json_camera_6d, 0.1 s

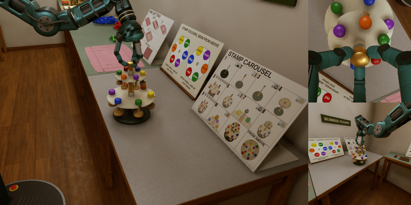R -89 -153 988, -3 86 51, -66 -40 64, 24, tips 0 -20 151, 18 11 151, -17 10 151. Base. Camera 1451, 2 -87 -49
{"arm": {"position": [-0.089, -0.153, 0.988], "rotation": [-0.753, 0.315, -0.578, -0.657, -0.397, 0.641], "gripper": 0.024, "thumb": [0.000, -0.020, 0.151], "index": [0.018, 0.011, 0.151], "middle": [-0.017, 0.010, 0.151]}, "base": [0.000, 0.000, 0.000]}

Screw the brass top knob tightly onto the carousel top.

{"arm": {"position": [-0.089, -0.153, 0.989], "rotation": [-0.974, 0.099, -0.205, -0.227, -0.497, 0.838], "gripper": 0.010, "thumb": [0.000, -0.013, 0.148], "index": [0.008, 0.004, 0.146], "middle": [-0.005, 0.004, 0.146]}, "base": [0.000, 0.000, 0.000]}
